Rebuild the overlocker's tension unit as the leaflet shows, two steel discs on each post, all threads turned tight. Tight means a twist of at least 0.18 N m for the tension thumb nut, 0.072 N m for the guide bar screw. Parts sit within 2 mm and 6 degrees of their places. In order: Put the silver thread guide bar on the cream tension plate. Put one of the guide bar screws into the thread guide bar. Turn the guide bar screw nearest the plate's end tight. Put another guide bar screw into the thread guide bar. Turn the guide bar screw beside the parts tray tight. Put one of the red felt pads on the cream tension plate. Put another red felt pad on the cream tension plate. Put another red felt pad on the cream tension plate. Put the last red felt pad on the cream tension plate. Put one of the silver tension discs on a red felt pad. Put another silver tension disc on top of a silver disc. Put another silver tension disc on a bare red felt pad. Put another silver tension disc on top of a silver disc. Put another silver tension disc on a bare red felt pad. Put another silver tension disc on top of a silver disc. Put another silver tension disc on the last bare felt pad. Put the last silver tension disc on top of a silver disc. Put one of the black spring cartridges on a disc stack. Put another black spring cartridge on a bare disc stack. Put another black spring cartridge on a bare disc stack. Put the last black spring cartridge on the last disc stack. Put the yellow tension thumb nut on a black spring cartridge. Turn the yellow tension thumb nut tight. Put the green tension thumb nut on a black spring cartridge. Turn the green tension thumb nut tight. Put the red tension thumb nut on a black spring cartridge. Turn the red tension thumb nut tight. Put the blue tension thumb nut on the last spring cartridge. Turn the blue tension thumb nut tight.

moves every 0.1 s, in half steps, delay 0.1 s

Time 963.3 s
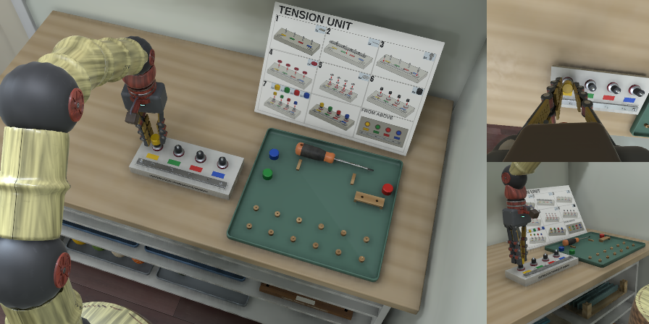C555 R441765458500600500597500474024e429634372

R502496496500610500500
R502496496500608500500
R502496496500608500500
R502496496500610500500
R500496496500610500500
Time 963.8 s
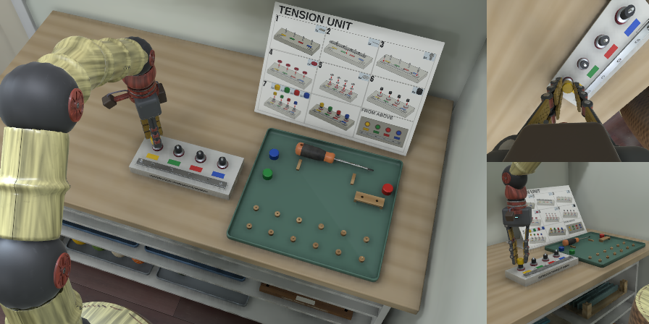C555 R441765458500600500527500404024e429634372

R500496496500610500500
R500496496500610500500
R500496496500610500500
R500496496500610500500
R500496498500610502500
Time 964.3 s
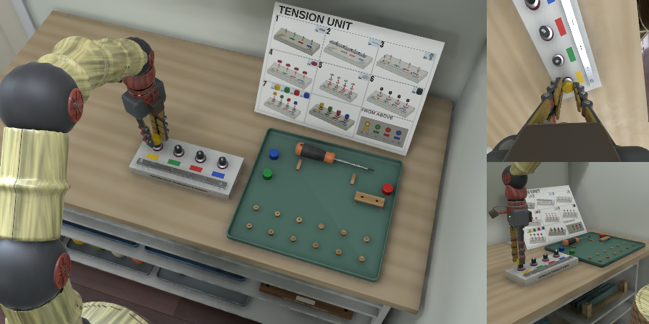C555 R441765458500600500430501428024e429634372

R500496498500602502510
R500496498498562500509
R500496498498522500500
hold
hold
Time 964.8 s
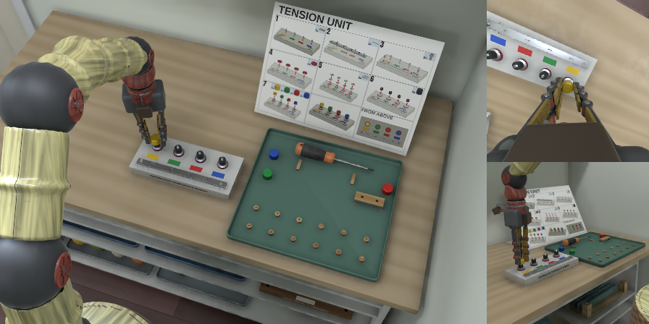C555 R441765458500600500401500490024e429634373

hold
hold
hold
hold
R502496496502454500500
R502496496502408500500
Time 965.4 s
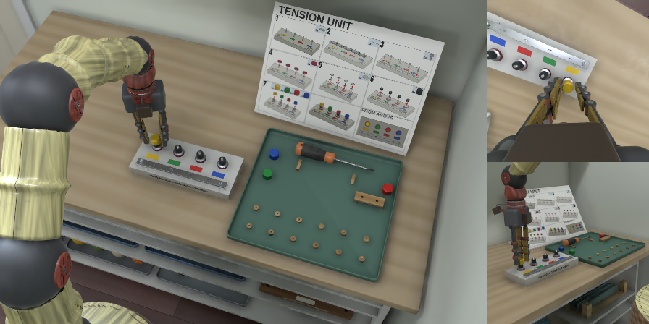C555 R441765458500600500401500490033e429634373

R502496496500392500500
R500496496500392500500
R500496496500392500500
R502496496500392500500
R502496496500392500500
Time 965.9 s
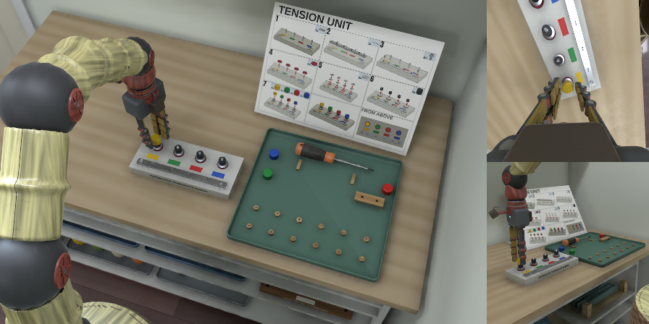C555 R441765458500600500451500413033e429634372

R502496498500392502500
R502496498500392502500
R502496498502392500500
R500496498502392500500
R500496498500392500500
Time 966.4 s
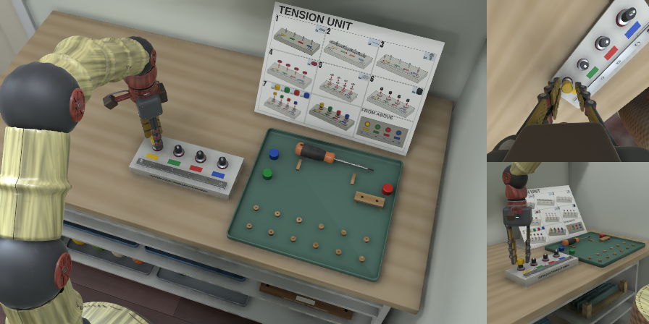C555 R441765458500600500549500413033e430634372

R502496498500392500500
R502496498502392500500
R502496498502392500500
R500496498500392500500
R500498498500392500500
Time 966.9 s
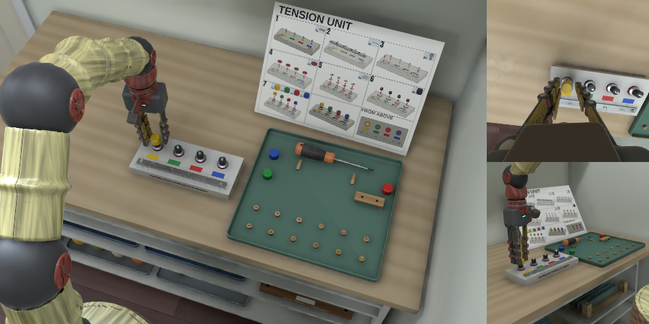C555 R441765458500600500600500496033e430634372

R500498500502392500500
R500496498502392500500
R500494498500398500484
R500496498500438500500
R500498498500490500500
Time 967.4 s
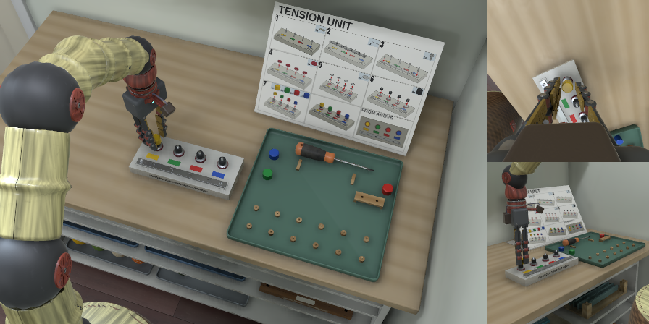C555 R441764458500600499557500582033e430634373

R500498496500544500500
R500496496500582500500
R502496498500600500500
R502496498500602500500
R502496498500602500500
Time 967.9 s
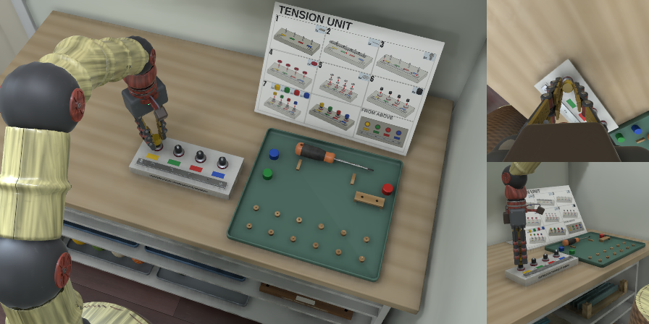C555 R441765458500600499586501551024e430634373

R502496498500602500500
R502496498500602500500
R502496498500602500500
R502496498500602500500
R504496498500602500500
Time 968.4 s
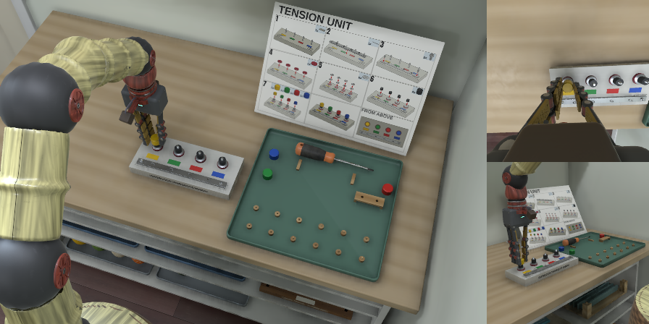C555 R441765458500600500591500458024e430634372

R504496498500602500500
R504496498500602500500
R504496496500602500500
R504496496498602500500
R504496496498602498500
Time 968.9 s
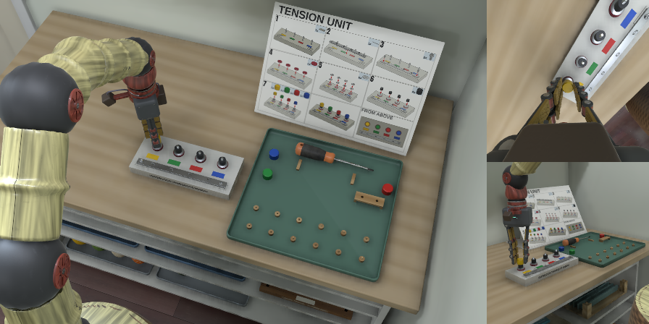C555 R441765458499600500518501402024e430634372

R504496496498596498490
R504496496500562498500
R504496494500530500500
R502496496500524500500
R502496496500528500500
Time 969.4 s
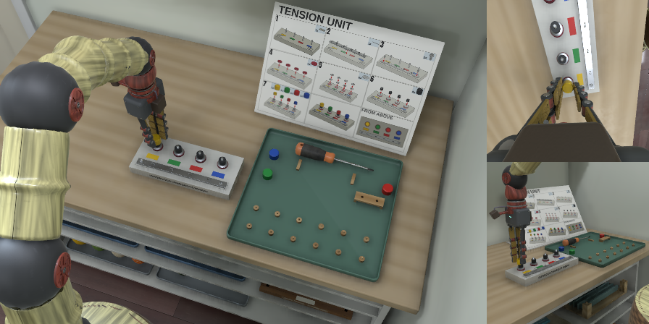C555 R441765458500600500453500412024e430634372

R502496496500520498500
hold
hold
R502496496502502500512
hold
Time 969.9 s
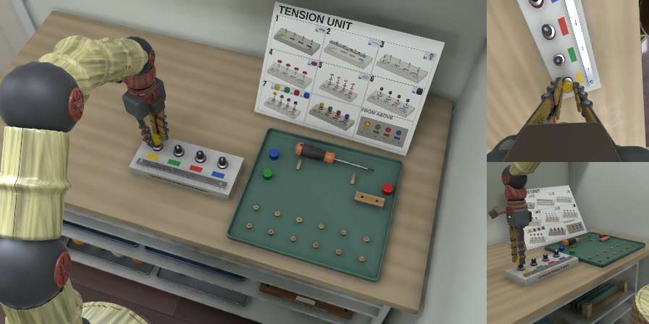C555 R441765458500600500442500419023e430634373

hold
hold
hold
hold
R500492496
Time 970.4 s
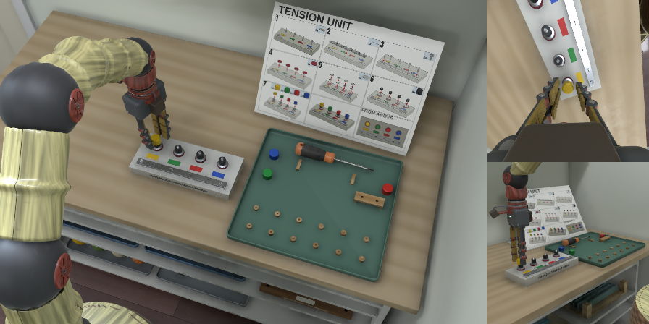C555 R441765458500600500441500419036e430634372

R502474496
R506456496500494500500
R520460493500468500500
R535478487500440500500
R543490485500426500500
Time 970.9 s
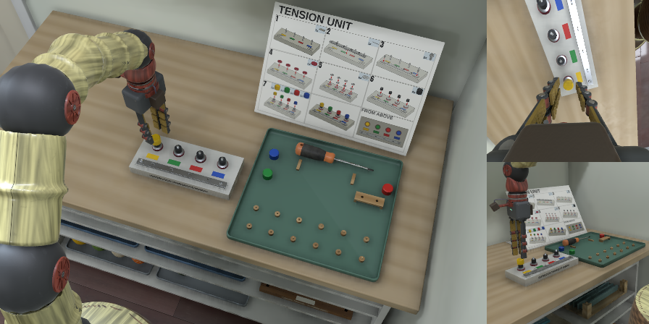C555 R443758457500600501450501414036e430631369

R545494487500424500500
R545496485500424500500
R547496485500422500500
R545496485500422500500
R545496485502424498500
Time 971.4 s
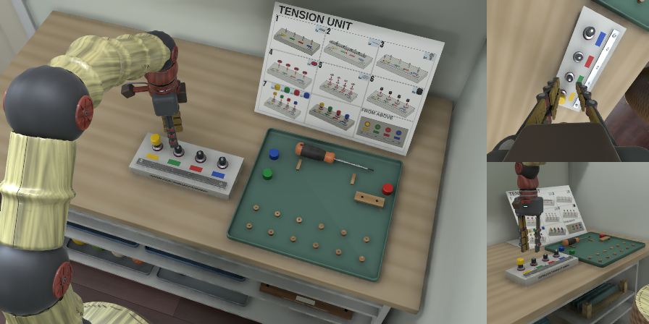C555 R454758454499600500511500401036e435631367

R545496485502424498500
R545496485500422500500
R547496485500424500500
R547498485500424498500
R545498485500424498500
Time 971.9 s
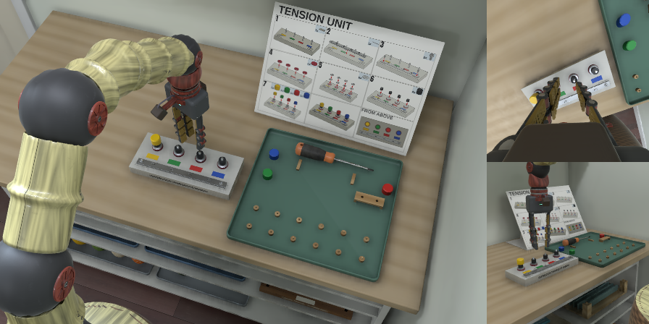C555 R467757451499600500579501439036e440631366

R545496485500422500500
R545496485502422500500
R545496483502424500500
R545496483500424498500
R547496485500424498500
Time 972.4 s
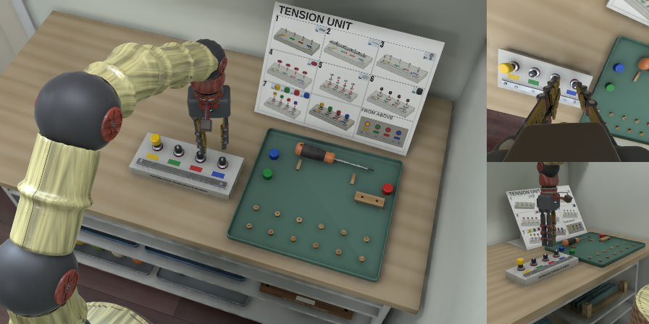C555 R480757447499600500600501508036e445631365

R545498487500424498500
R547498485502424500500
R545496485502422500500
R545496485500422498500
R545496485500424498500
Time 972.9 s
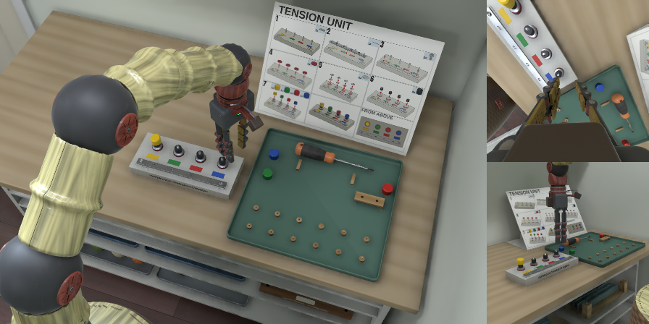C555 R493758443499600500569501572036e450632364

R545500485500424500500
R545504485502424500500
R543508485502424498500
R539516485500424498500
R535524487500424498500
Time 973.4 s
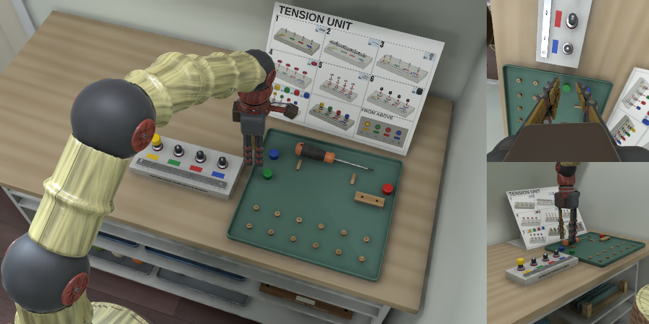C555 R505759440500600500504500600036e456634364

R525532492500424500500
R518534493502432500500
R508530493502458500500
R502520496500482500500
R500506498
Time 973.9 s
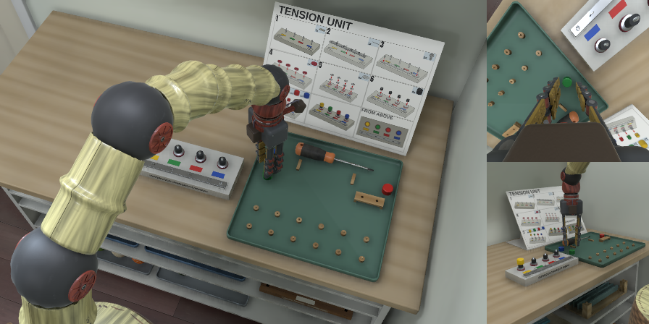C555 R511768438500600500445500584036e460638367

R500500498
hold
hold
R502514496
R504530496
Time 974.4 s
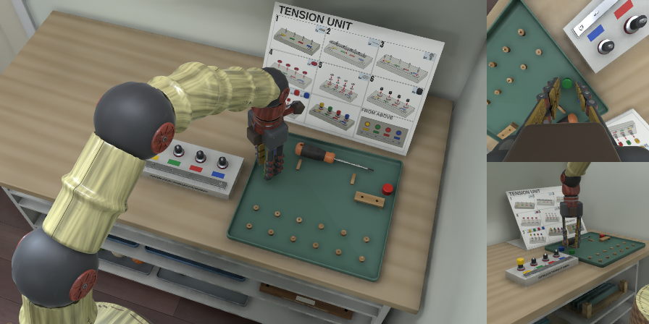C555 R511769438500600499444501583036e461639367

R502532496
R502522498
R500508498502500498500
hold
hold
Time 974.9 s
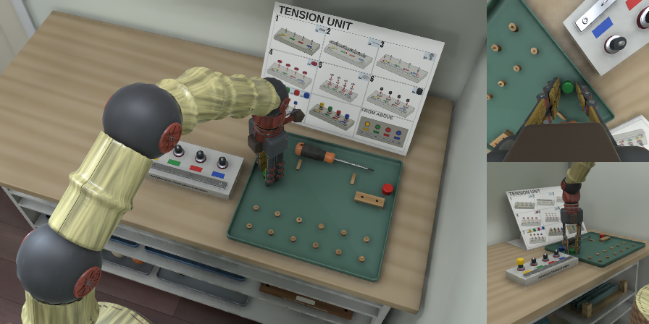C555 R512776438501600500444501583036e463642370

R500496496500500500481
hold
hold
hold
hold
hold
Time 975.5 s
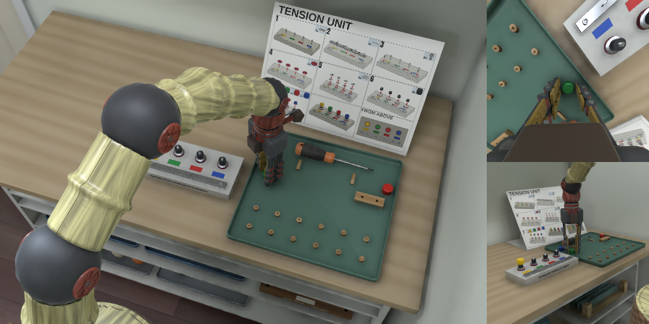C555 R511776438501600500444501583031e462642369

hold
hold
hold
hold
R500498498500500500504
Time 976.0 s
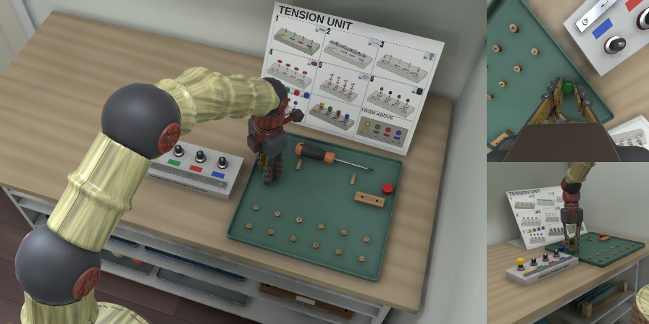C555 R511776438501600499444501583024e462642369

hold
hold
hold
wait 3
R502478498
R502454498
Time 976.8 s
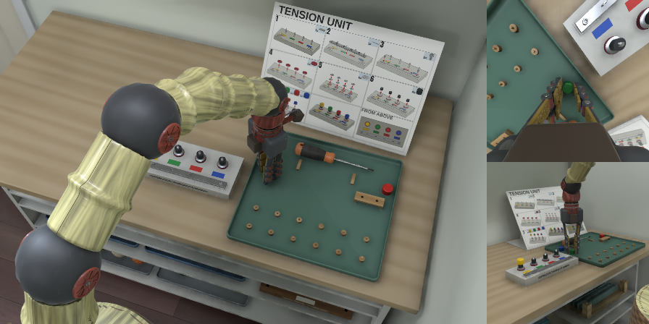C555 R511776438501600499444501583024e462642370

R500428498502494500500
R492418499500486502500
R462430507500480502500
R429454517500478500500
R408478525498478500500
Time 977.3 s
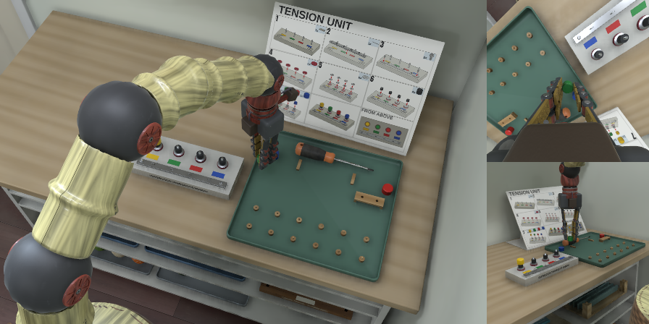C555 R506759439501600500435500576024e457635364

R398490527498478502500
R398498527500478502500
R400496525502480502500
R399496523500480502500
R403498523500480502500
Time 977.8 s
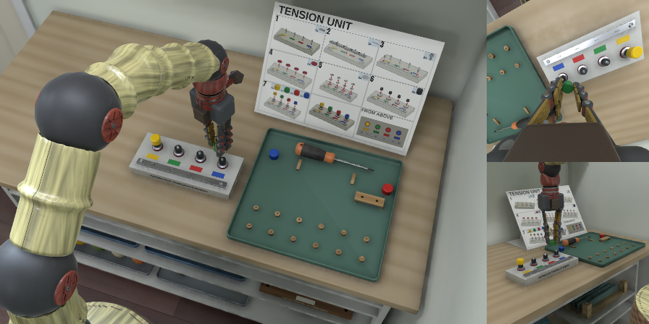C555 R479757447501600500421501561024e445631364

R413500520500482502500
R425500517502484502500
R441504514502486502500
R457510509500490502500
R474514506500494502500
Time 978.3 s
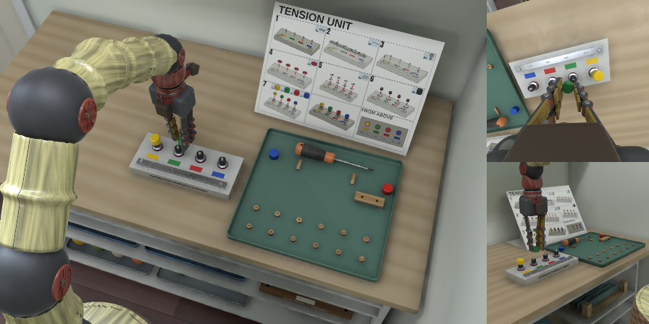C555 R458759453501600500412501548024e436631367

R488514503
R496506498
hold
hold
hold
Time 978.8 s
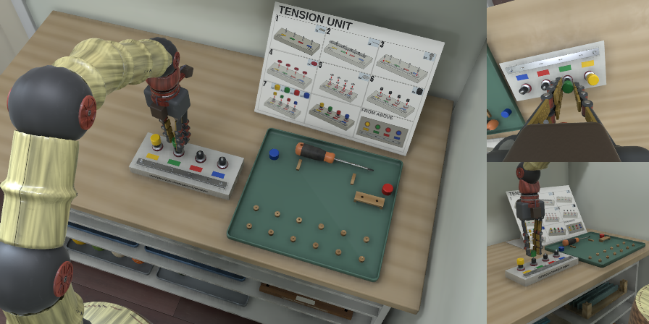C555 R455761454500600500411500547024e435632368

hold
R500500498
R500502496
R500502496
R500502496
R500502496
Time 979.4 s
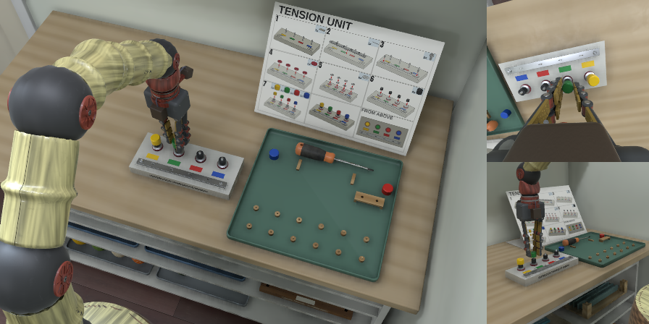C555 R455762454501600500411500547024e435632369

R502502496
R502500498
R500502498
hold
R500496498
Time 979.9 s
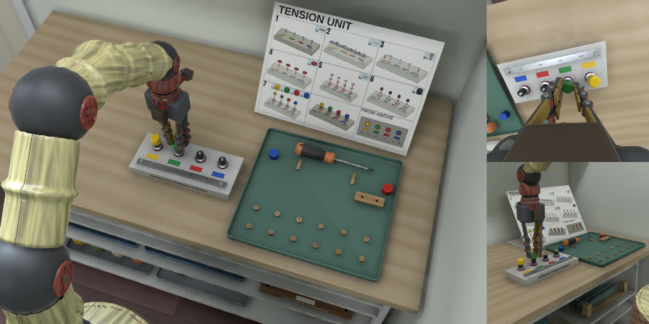C555 R455764453500600500411500547024e435633369

hold
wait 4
R502496500500546500500
R502496500500592500500
R502496500500608500500
R502496500500610500500
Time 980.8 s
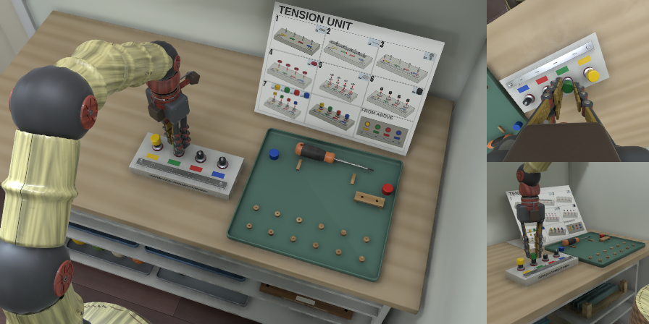C555 R455764453500600500432500573024e435633369

R502496500500612500500
R504496498500610500500
R504496498500610500500
R504496498500610500500
R504496498498610500500
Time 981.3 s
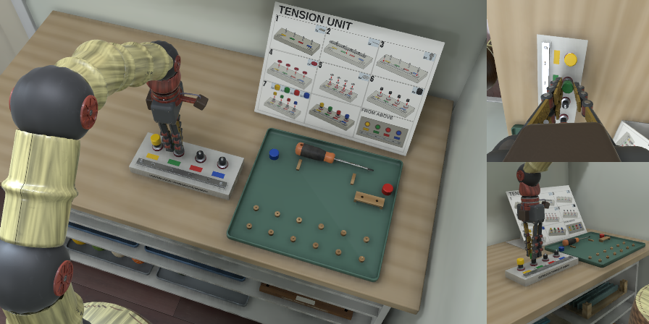C555 R455764454500600500518500598024e435633369

R504496496498610500500
R504496496500612500500
R504496496500612500500
R504496494498610500500
R504498494498610500500
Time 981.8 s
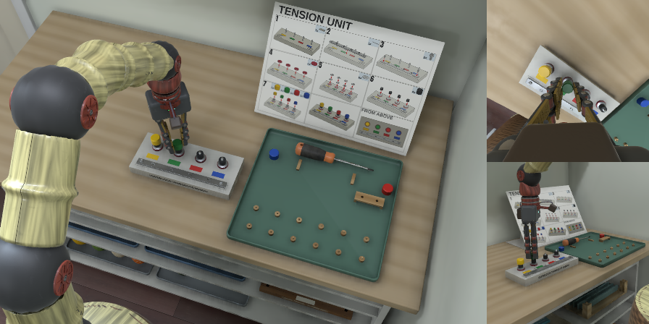C555 R455764454500600500597500524024e435633369

R502498494498610500500
R502498494500610500500
R502498494500610500500
R502498494498610502500
R500498494500610502500
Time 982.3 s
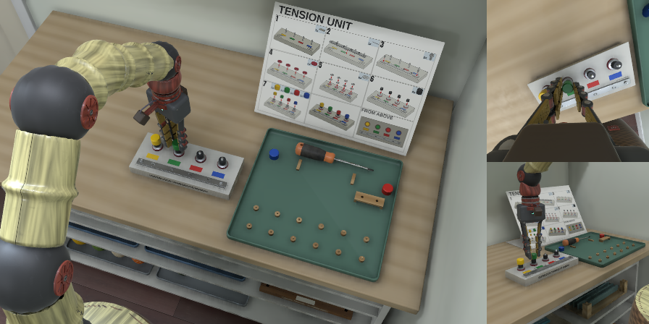C555 R455764453500600500571500429024e435633369

R500498494500610500500
R500498494500610500500
R500498494500610500500
R498498496498610500500
R498498496498610500500
